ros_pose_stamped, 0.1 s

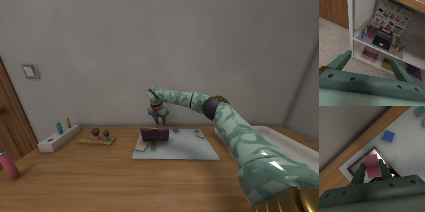R 640 -501 890, 8 -32 -95, -96 -28 2, 38. L 393 357 683, 71 -52 -48, -56 -83 7, 110. Base. Head -46 19. Camera 233 -67 1205, 66 -68 -32, -72 -69 0
right_pose: {position: {x: 0.6395, y: -0.5007, z: 0.8898}, orientation: {x: 0.791, y: -0.590, z: 0.126, w: 0.106}}
right_gripper: {position: 0.0376}
left_pose: {position: {x: 0.3930, y: 0.3574, z: 0.6826}, orientation: {x: 0.828, y: -0.235, z: 0.477, w: 0.178}}
left_gripper: {position: 0.1100}
base: {forward: 0.0000, left: 0.0000, turn_left: 0.000}
head: {pan: -0.804, tilt: 0.329}

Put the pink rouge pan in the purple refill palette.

right_pose: {position: {x: 0.6568, y: -0.4791, z: 0.8804}, orientation: {x: 0.838, y: -0.521, z: 0.136, w: 0.090}}
right_gripper: {position: 0.0338}
left_pose: {position: {x: 0.3929, y: 0.3574, z: 0.6826}, orientation: {x: 0.828, y: -0.235, z: 0.477, w: 0.178}}
base: {forward: 0.0001, left: 0.0001, turn_left: 0.000}
